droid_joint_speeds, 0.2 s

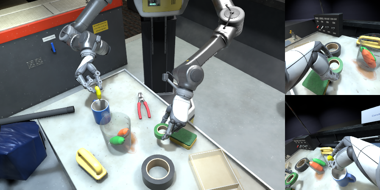R joints 13 49 -21 121 7 -60 116, 667 -332 183, 62 52 -59, 66 -75 3, 5, tips 16 35 134, 17 65 135, 7 48 68, -11 46 60. L joints 74 20 -84 61 52 -32 85, 828 -77 87, 0 -47 -88, -100 2 -1, 40, tips 12 -11 134, 17 -86 135, 7 -48 67, -11 -46 60. Torso joints 712. Camera 1418 -155 796, -75 1 -66, 5 100 -5

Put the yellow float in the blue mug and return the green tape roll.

[-0.07, -0.05, 0.00, -0.06, -0.07, 0.09, -0.01, 1.00, 0.000, 0.000, 0.000, 0.000, 0.000, 0.000, 0.000, 0.000, 0.000, 0.000, 0.000, 0.000, -0.05, -0.18, 0.05, -0.16, -0.29, -0.14, 0.32, 0.76, 0.000, -0.005, 0.000, 0.000, 0.000, 0.000, 0.000, 0.000, 0.000, 0.000, 0.000, 0.000, 0.000]
